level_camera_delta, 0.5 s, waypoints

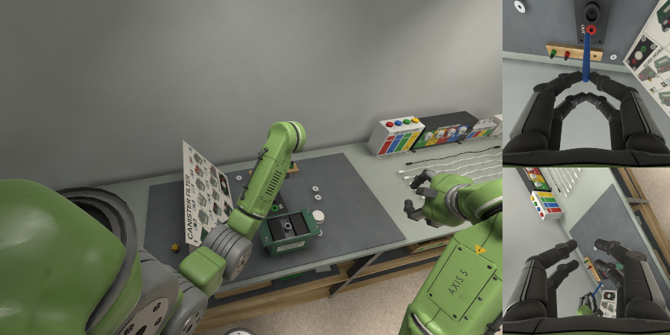R 389 421 291, 26 76 59, -32 64 -69, 25, tips 18 -20 147, 18 20 146, -18 20 147, -18 -20 147. L 73 572 560, -6 85 53, -96 10 -26, 7, tips 18 10 147, 18 -12 147, -18 -6 146, -18 6 146. Base. Camera 1637, 0 74 67, 100 0 0

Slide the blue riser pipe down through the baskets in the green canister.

R501500501500500500500i500500500m500500500r500500500 L552481321498505511493t500493497i500510496m500506498r500494498 B500500500
